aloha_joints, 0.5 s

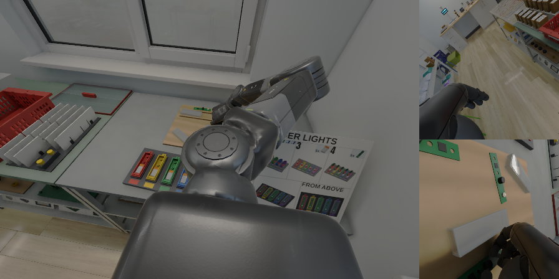R joints 84 126 -125 78 -34 31 56, 41 -754 18, -2 -51 -86, 88 41 -26, 11, tips 17 29 107, 18 65 107, 6 43 74, -10 40 66, -22 39 60. L joints 113 25 -57 78 69 -111 45, 516 139 525, 0 0 -100, -100 0 0, 96, tips 15 12 123, 21 -106 124, 4 -106 125, -13 -107 122, -28 -104 102. Torso joints 292. Base. Head -81 47. Camera 21 -82 602, 7 -67 -74, -99 -15 4
[1.969, 0.431, -0.991, 1.364, 1.198, -1.943, 0.785, 1.00, 0.015, 0.012, 0.123, 0.021, -0.106, 0.124, 0.004, -0.106, 0.125, -0.013, -0.107, 0.122, -0.028, -0.104, 0.102, 1.470, 2.204, -2.175, 1.361, -0.587, 0.535, 0.975, 0.11, 0.017, 0.029, 0.107, 0.018, 0.065, 0.107, 0.006, 0.043, 0.074, -0.010, 0.040, 0.066, -0.022, 0.039, 0.060, 0.292, 0.000, 0.000, 0.000, -1.420, 0.819]

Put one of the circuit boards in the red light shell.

[1.969, 0.431, -0.991, 1.364, 1.198, -1.943, 0.785, 1.00, 0.015, 0.012, 0.123, 0.021, -0.106, 0.124, 0.004, -0.106, 0.125, -0.013, -0.107, 0.122, -0.028, -0.104, 0.102, 1.477, 2.202, -2.183, 1.359, -0.586, 0.533, 0.972, 0.03, 0.017, 0.034, 0.107, 0.018, 0.060, 0.107, 0.006, 0.043, 0.074, -0.010, 0.040, 0.066, -0.021, 0.039, 0.060, 0.292, 0.000, 0.000, 0.000, -1.419, 0.819]
